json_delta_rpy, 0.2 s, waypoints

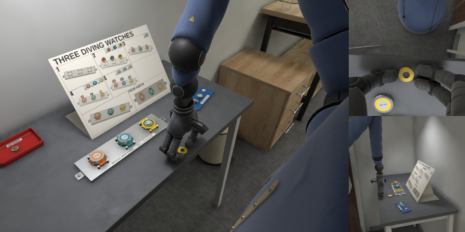R 463 -144 884, -1 0 -100, 0 100 0, 32, tips 0 -28 159, 15 26 160, -15 27 160. Base. Camera 109 281 1511, 51 -56 -65, -74 -68 0

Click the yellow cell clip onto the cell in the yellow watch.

{"arm": {"position": {"x": 0.6, "y": 0.5, "z": 0.0}, "rotation": {"roll": -0.1, "pitch": -0.5, "yaw": 0.1}, "grip": 0.13, "thumb": {"thumb_x": 0.0, "thumb_y": 7.0, "thumb_z": 0.0}, "index": {"index_x": 0.0, "index_y": -5.0, "index_z": 0.0}, "middle": {"middle_x": 0.0, "middle_y": -5.0, "middle_z": 0.0}}, "base": {"forward": 0.1, "left": -0.1, "turn_left": 0.0}}
